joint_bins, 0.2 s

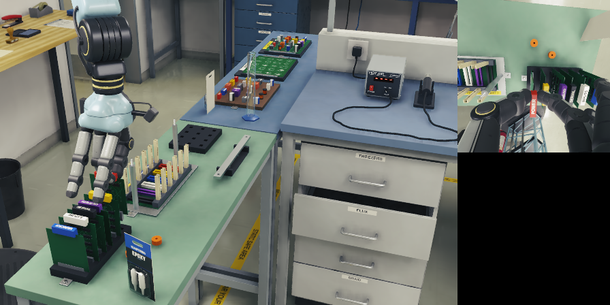R joints 16 35 -42 120 32 36 51, 394 -443 903, -5 -6 -100, -65 -76 8, 4, tips 0 -15 175, 30 107 170, 0 13 177, -30 105 172. Torso joints 485. Camera 258 -1472 1470, 32 83 -46, 93 -36 0

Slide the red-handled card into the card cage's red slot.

116 117 114 124 115 143 137 0 128 128 128 128 125 129 128 128 128 128 128 128 128
